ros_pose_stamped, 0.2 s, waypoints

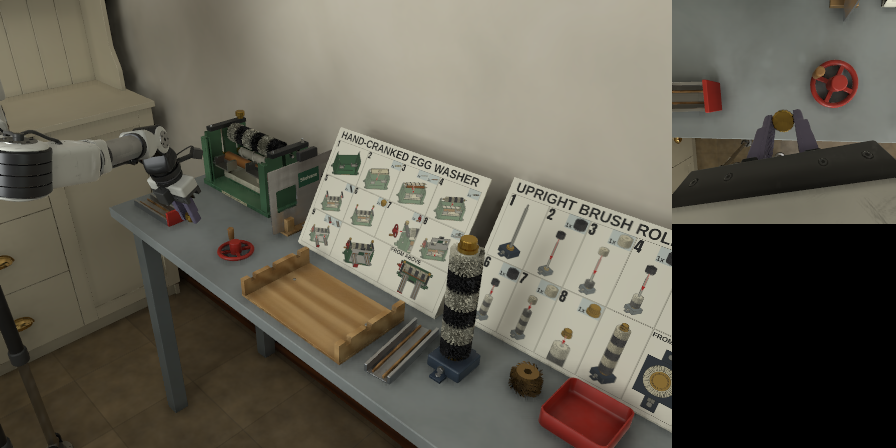R 624 -6 867, 28 17 -95, 63 -78 4, 27. Base. Camera 572 -1267 1529, 27 83 -49, 95 -32 0
pose: {position: {x: 0.6244, y: -0.0064, z: 0.8671}, orientation: {x: -0.929, y: -0.331, z: -0.162, w: 0.036}}
gripper: {position: 0.0266}
base: {forward: 0.0000, left: 0.0000, turn_left: 0.000}

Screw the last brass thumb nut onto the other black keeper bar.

pose: {position: {x: 0.6580, y: 0.0087, z: 0.9061}, orientation: {x: -0.935, y: -0.319, z: -0.156, w: 0.007}}
gripper: {position: 0.0125}
